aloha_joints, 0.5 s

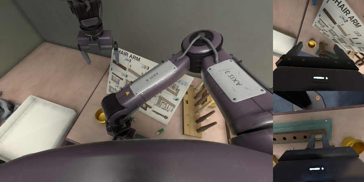R joints 87 -3 -112 115 -66 -8 46, 218 60 89, -10 4 -99, 35 94 0, 23. L joints 129 26 -118 98 -76 33 158, 490 124 333, 0 0 -100, 0 -100 0, 110. Torso joints 808. Base. Camera 124 -2 683, 51 -2 -86, -4 -100 0
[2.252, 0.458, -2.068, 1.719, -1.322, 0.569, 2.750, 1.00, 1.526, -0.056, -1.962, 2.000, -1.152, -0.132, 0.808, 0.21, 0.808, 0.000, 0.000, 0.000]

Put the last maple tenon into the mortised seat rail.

[2.251, 0.458, -2.068, 1.719, -1.321, 0.567, 2.751, 1.00, 1.526, -0.055, -1.961, 2.001, -1.152, -0.131, 0.812, 0.62, 0.808, 0.000, 0.000, 0.000]
